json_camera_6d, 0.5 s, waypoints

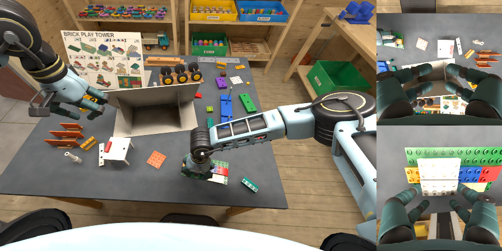R 35 184 619, -2 62 79, 98 17 -11, 59, tips 18 -38 131, 19 38 131, -19 29 130, -19 -28 131. L -265 -28 421, 2 55 84, -100 -3 5, 21, tips 19 19 109, 19 -19 109, -19 -19 109, -19 19 109. Base. Head 4 56. Camera 1467, 0 -56 -83
{"right": {"position": [0.035, 0.184, 0.619], "rotation": [0.200, -0.768, 0.609, 0.980, 0.167, -0.112], "gripper": 0.059, "thumb": [0.018, -0.038, 0.131], "index": [0.019, 0.038, 0.131], "middle": [-0.019, 0.029, 0.130], "ring": [-0.019, -0.028, 0.131]}, "left": {"position": [-0.265, -0.028, 0.421], "rotation": [-0.048, 0.835, -0.548, -0.999, -0.027, 0.047], "gripper": 0.021, "thumb": [0.019, 0.019, 0.109], "index": [0.019, -0.019, 0.109], "middle": [-0.019, -0.019, 0.109], "ring": [-0.019, 0.019, 0.109]}, "base": [0.000, 0.000, 0.000], "head": [0.072, 0.978]}

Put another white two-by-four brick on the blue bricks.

{"right": {"position": [0.035, 0.184, 0.620], "rotation": [0.200, -0.767, 0.610, 0.980, 0.167, -0.112], "gripper": 0.067, "thumb": [0.018, -0.042, 0.131], "index": [0.019, 0.043, 0.131], "middle": [-0.019, 0.035, 0.131], "ring": [-0.019, -0.035, 0.131]}, "left": {"position": [-0.265, -0.029, 0.421], "rotation": [-0.048, 0.835, -0.548, -0.999, -0.027, 0.047], "gripper": 0.021, "thumb": [0.019, 0.019, 0.109], "index": [0.019, -0.019, 0.109], "middle": [-0.019, -0.019, 0.109], "ring": [-0.019, 0.019, 0.109]}, "base": [0.000, 0.000, 0.000], "head": [0.072, 0.978]}
